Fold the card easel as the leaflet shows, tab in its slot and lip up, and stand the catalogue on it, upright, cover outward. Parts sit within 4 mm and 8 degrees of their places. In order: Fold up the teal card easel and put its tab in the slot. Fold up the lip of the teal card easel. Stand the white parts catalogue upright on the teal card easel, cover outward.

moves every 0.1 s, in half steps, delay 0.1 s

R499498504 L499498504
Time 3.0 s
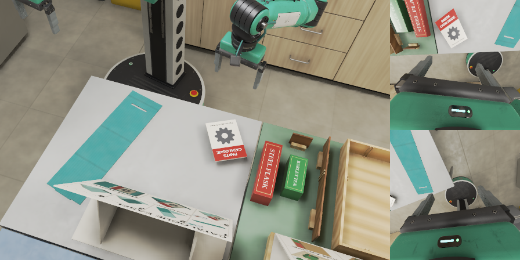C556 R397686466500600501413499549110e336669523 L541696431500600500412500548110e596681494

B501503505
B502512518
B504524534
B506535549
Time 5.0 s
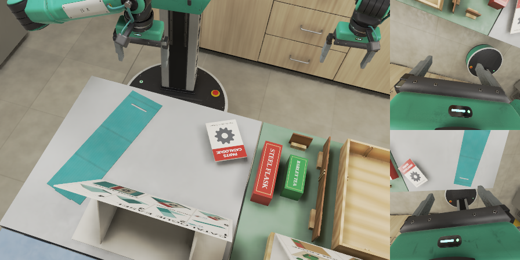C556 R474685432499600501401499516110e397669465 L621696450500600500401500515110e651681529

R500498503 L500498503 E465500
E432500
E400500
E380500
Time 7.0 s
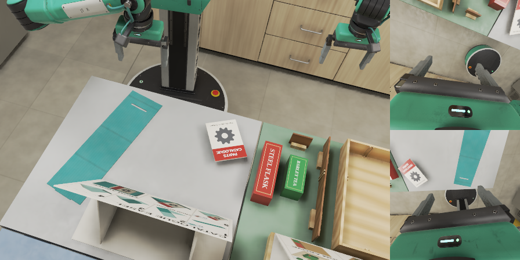C556 R474685432499600501401499516110e397669465 L621698450498600501401498511110e651682529

L492514503500490506500e498514498
L492516503501488508500e498518498
L490518501501486508500e498516498
L486524501501484508500e498518500
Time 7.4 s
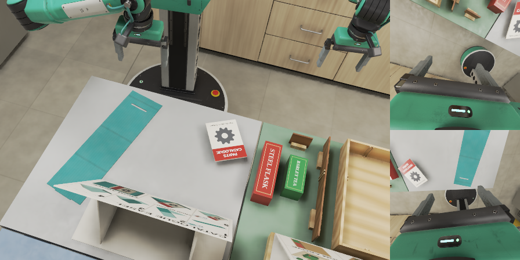C556 R474685432499600501401499516110e397669465 L619702450493600501400493502110e651686530

L484526499501482510500e498520502
L482528499503482512500e496526496
L476530498505482514500e496526494
L472532494503480514500e496524494
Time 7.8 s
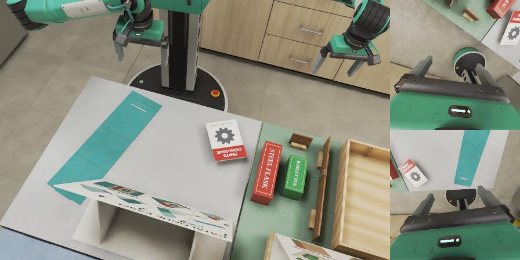C556 R474685432499600501401499516110e397669465 L615708449485599502402485489110e650691530

L465532492505480514500e496528494
L459532491505482516500e493530488
L455534489505482516500e491532485
L449534487507480516500e489536479
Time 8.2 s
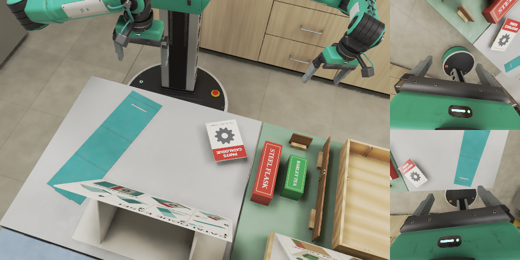C556 R474685432499600501401499516110e397669465 L607716447474596503407475474110e648698528

L443532486509482517500e486536473
L437528484509482517500e486532471
L431526483509484515500e484532465
L425524483511484515500e481530459
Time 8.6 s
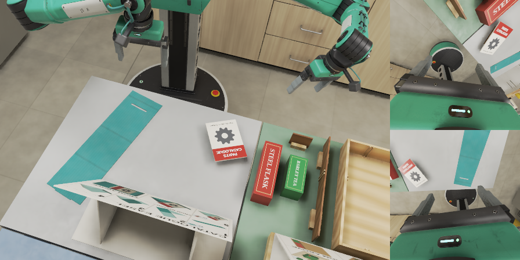C556 R474685432499600501401499516110e397669465 L594723443462592505414467460110e645706522

L421520481513486515500e481528457
L417516484513488513500e479526453
L413512484513488511500e477524449
L411508486513488511500e474520448
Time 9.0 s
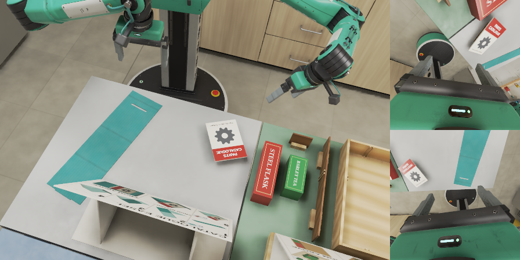C556 R474685432499600501401499516110e397669465 L577728438453588511422465449110e641711512

L411504488513490509500e474516448
L411500490513492507500e472508442
L411496492514494505500e472504440
L413494494514494503500e472498440
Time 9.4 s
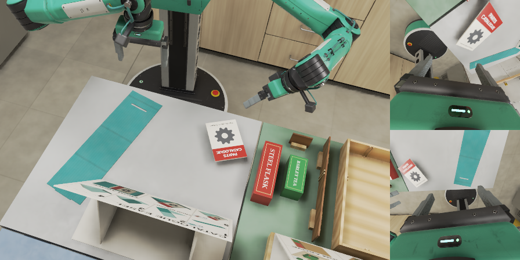C556 R474685432499600501401499516110e397669465 L557728435448584517427467440110e635712500

L418494498512494501500e472494444
L420492501512494499500e472490446
L426492505512494497500e472484446
L430492505510494495500e475480450
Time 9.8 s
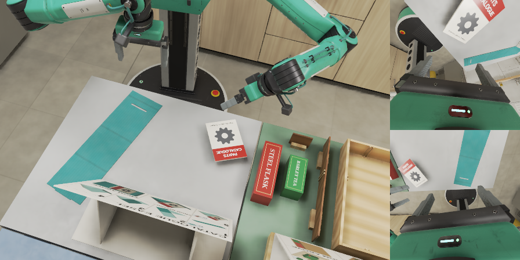C556 R474685432499600501401499516110e397669465 L541727435449583522429474434110e630710488

L438492506510496495500e475478452
L442490508510496493500e475476454
L450492507509494491500e475476458
L454494507507494491500e477472461
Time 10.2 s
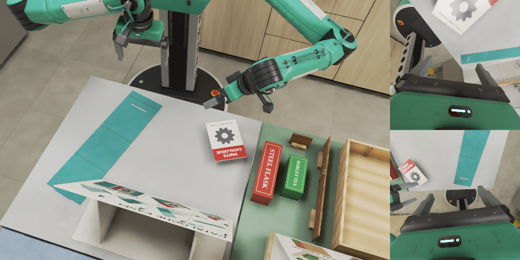C556 R474685432499600501401499516110e397669465 L528726436452584527431483430110e624705479

L460496509505496492500e482472467
L466494508505496492500e482478471
L470494508504496494500e484476475
L474496508504496494500e484478477
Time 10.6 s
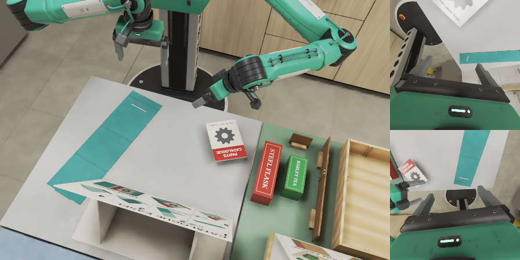C556 R474685432499600501401499516110e397669465 L521726437456585528433490427110e621699472

L480498507504496494500e487480481
L484498505504496494500e487484483
L488496505502496494500e491484487
L490496505e493490490
